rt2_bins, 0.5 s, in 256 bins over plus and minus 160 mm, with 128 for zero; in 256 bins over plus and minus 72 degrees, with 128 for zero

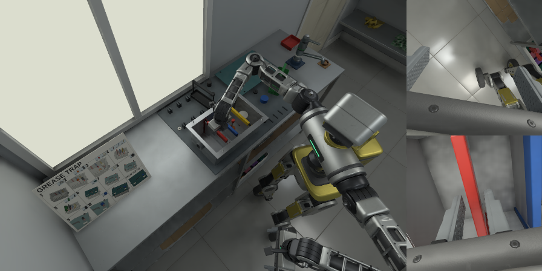R 414 -299 148, 5 -9 -99, -89 -46 0, 26. L 382 291 263, 24 -19 -95, -43 -90 7, 110. Base. Camera 647 329 1219, -13 -50 -86, -97 23 1

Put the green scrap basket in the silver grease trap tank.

0 123 120 155 128 128 128 194 128 128 128 128 128 128 0 128 128 128
